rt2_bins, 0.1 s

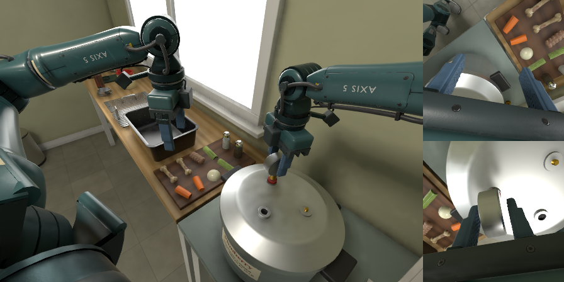R 475 111 1078, 0 0 -100, -65 -76 0, 38. L 361 332 1149, 1 0 -100, 90 43 1, 78. Base. Head 35 38. Camera 100 49 1419, 65 45 -61, 57 -82 0

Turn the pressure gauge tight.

0 128 128 128 128 128 128 84 128 128 128 128 128 128 74 128 128 128 128 128
